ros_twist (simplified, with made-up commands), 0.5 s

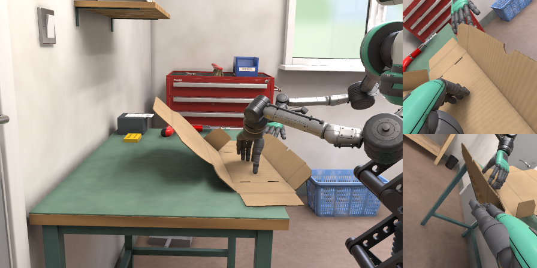R 406 -308 760, 9 23 -97, 32 91 25, 29, tips 56 104 74, 27 143 97, 4 153 102, -18 145 97, -40 123 85. L 518 29 795, 2 -2 -100, -4 100 -2, 96, tips 14 11 122, 21 -106 124, 4 -109 125, -12 -107 121, -28 -104 102. Base. Camera 624 1189 1152, 5 -97 -22, -100 -6 2

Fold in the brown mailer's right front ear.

right_twist: {linear: {x: 0.120, y: 0.074, z: 0.085}, angular: {x: -0.13, y: 0.03, z: 0.48}}
right_gripper: {position: 0.029}
right_thumb: {thumb_x: 0.000, thumb_y: 0.000, thumb_z: 0.000}
right_index: {index_x: 0.000, index_y: 0.000, index_z: 0.000}
right_middle: {middle_x: 0.000, middle_y: 0.000, middle_z: 0.000}
right_ring: {ring_x: 0.001, ring_y: -0.004, ring_z: 0.004}
right_little: {little_x: 0.000, little_y: 0.000, little_z: 0.000}
left_twist: {linear: {x: 0.000, y: 0.000, z: 0.000}, angular: {x: 0.00, y: 0.00, z: 0.00}}
left_gripper: {position: 0.088}
left_thumb: {thumb_x: 0.000, thumb_y: 0.000, thumb_z: 0.000}
left_index: {index_x: 0.000, index_y: 0.000, index_z: 0.000}
left_middle: {middle_x: 0.000, middle_y: 0.005, middle_z: 0.001}
left_ring: {ring_x: 0.000, ring_y: 0.000, ring_z: 0.000}
left_little: {little_x: 0.000, little_y: 0.000, little_z: 0.000}
cmd_vel: {linear: {x: 0.000, y: 0.000}, angular: {z: 0.000}}
